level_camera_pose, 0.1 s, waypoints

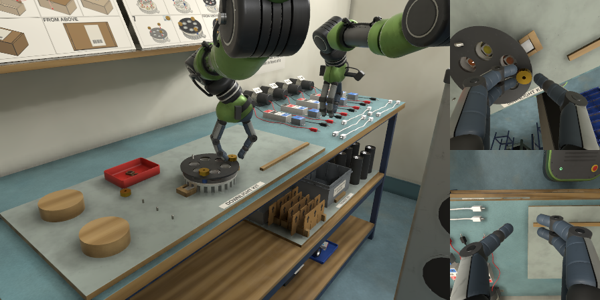R 327 293 1047, 0 100 -1, -59 0 -81, 36, tips 0 -27 146, 12 26 147, -12 26 147. L 21 346 826, -3 100 -1, 98 3 20, 26, tips 0 22 145, 12 -20 147, -12 -21 147. Base. Camera 425, 0 38 93, 100 0 0
R582573512500600499441500419036t500500500i500500500m500500500 L505586457497600499598503520026t500500500i500500500m500500500 B500500500

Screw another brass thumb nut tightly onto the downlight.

R582573512500600499441499419036t500499500i500501500 L505587457499600498546502589025t500498500i500502500m500502500
